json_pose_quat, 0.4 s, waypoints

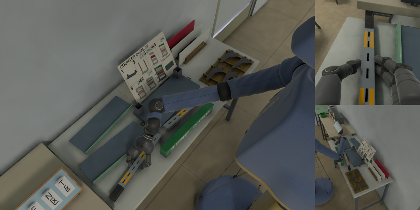R 559 390 26, -7 63 -77, 99 13 2, 30, tips 0 -26 177, 15 27 178, -15 26 178. Base. Camera 87 741 1399, 38 -43 -81, -76 -65 -1
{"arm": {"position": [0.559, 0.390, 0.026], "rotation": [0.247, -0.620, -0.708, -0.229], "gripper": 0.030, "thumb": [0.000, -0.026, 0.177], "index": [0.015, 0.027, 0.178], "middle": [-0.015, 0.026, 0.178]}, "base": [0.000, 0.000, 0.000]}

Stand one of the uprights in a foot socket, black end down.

{"arm": {"position": [0.558, 0.384, 0.070], "rotation": [0.224, -0.600, -0.728, -0.244], "gripper": 0.014, "thumb": [0.000, -0.002, 0.167], "index": [0.015, 0.008, 0.171], "middle": [-0.015, 0.007, 0.171]}}
